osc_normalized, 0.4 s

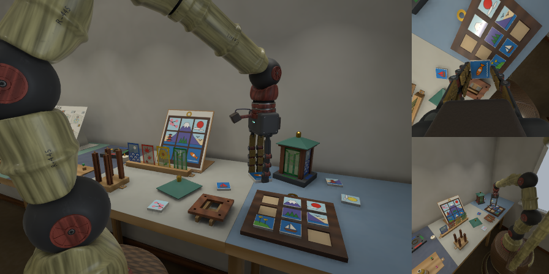R 385 -315 959, 1 0 -100, -89 -45 -1, 51. Base. Camera -219 -323 1210, 93 27 -24, 27 -96 -2

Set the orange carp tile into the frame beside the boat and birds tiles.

[-0.265, -0.485, -0.180, -0.002, -0.002, -0.448, 0.36, 0.000, 0.000, 0.000]
